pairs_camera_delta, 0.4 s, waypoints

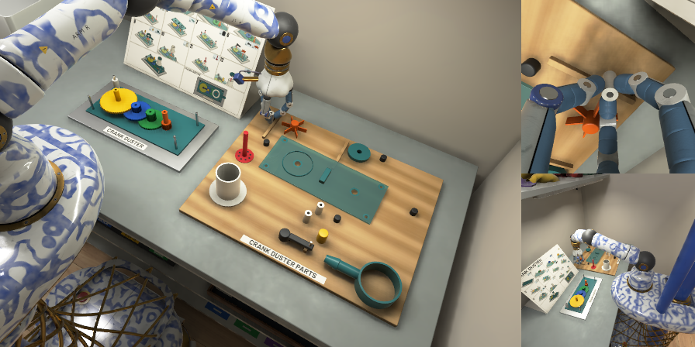R 28 -162 1061, -7 61 79, 46 -69 56, 11, tips 0 -12 147, 13 7 146, -12 7 147. Base. Camera 785, 7 -61 -79

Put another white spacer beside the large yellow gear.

position x=-18 y=-42 z=-62 rotation rx=-0.3 ry=+0.9 rz=+0.5 grip=-11 thumb thumb_x=+0 thumb_y=+3 thumb_z=-1 index index_x=-4 index_y=-2 index_z=-1 middle middle_x=+5 middle_y=-3 middle_z=-2 | base forward=+0 left=+0 turn_left=+0.0
